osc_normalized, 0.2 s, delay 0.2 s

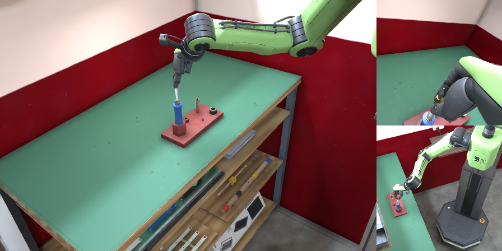R 433 -451 206, 28 -3 -96, -7 -100 1, 0, tips 15 36 124, 16 56 126, 7 44 66, -10 43 58. Base. Camera 469 439 680, -6 -81 -58, -99 11 -5

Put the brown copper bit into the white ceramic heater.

[0.001, -0.004, -0.051, 0.000, 0.002, 0.047, 0.99, 0.000, 0.000, 0.000, 0.000, 0.000, 0.000, 0.000, 0.000, 0.000, 0.000, 0.000, 0.000, 0.000, 0.000, 0.000]
